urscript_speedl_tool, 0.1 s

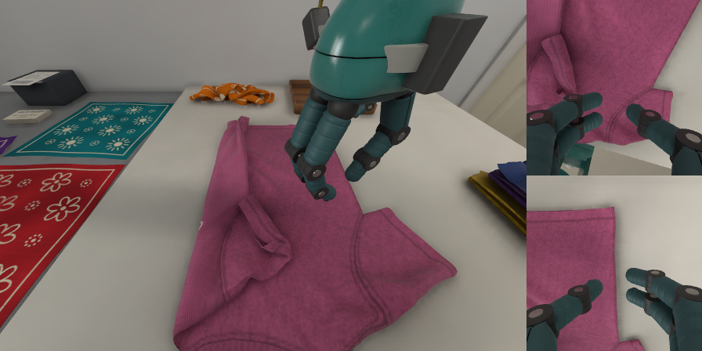R 149 153 334, -3 100 3, 100 3 2, 23, tips 0 -20 145, 12 20 146, -12 20 146. L 80 141 141, 5 100 1, 94 -5 35, 23, tips 0 21 145, 12 -20 146, -12 -19 147. Base. Head 0 45. Camera 1048, 0 71 71, 100 0 0

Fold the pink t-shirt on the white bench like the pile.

speedl(in_tool([0.078, -0.011, 0.025, -0.06, -0.06, 0.04]), a=5) # right
rq_move(218) # right
set_thumb([0.000, 0.000, 0.000]) # right
set_index([0.000, -0.014, -0.005]) # right
set_middle([0.000, 0.000, 0.000]) # right
speedl(in_tool([-0.082, 0.107, 0.034, 0.06, 0.00, -0.11]), a=5) # left
rq_move(208) # left
set_thumb([0.000, 0.000, 0.000]) # left
set_index([0.000, 0.000, 0.000]) # left
set_middle([0.000, 0.000, 0.000]) # left
set_base([0.000, 0.000, 0.00])
set_head([0.00, 0.00])
